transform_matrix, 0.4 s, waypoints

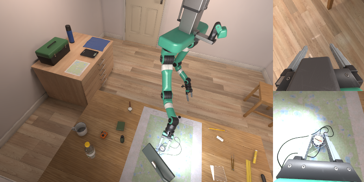R 377 -626 786, 19 -56 -81, -94 -33 0, 46. L 238 199 572, 48 0 -88, 0 -100 0, 80. Base. Camera 462 -1136 1938, -41 52 -75, 73 68 7
right matrix: 0.265 -0.945 0.192 0.377 -0.764 -0.327 -0.555 -0.626 0.588 0.000 -0.809 0.786; gripper: 0.046
left matrix: 0.878 0.000 0.480 0.238 0.000 -1.000 -0.001 0.199 0.480 0.000 -0.878 0.572; gripper: 0.080
base: 0.000 0.000 0.000

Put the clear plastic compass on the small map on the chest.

right matrix: 0.268 -0.947 0.176 0.396 -0.757 -0.320 -0.570 -0.650 0.596 0.019 -0.803 0.936; gripper: 0.020
left matrix: 0.877 -0.001 0.480 0.238 0.000 -1.000 0.000 0.199 0.480 0.000 -0.877 0.572
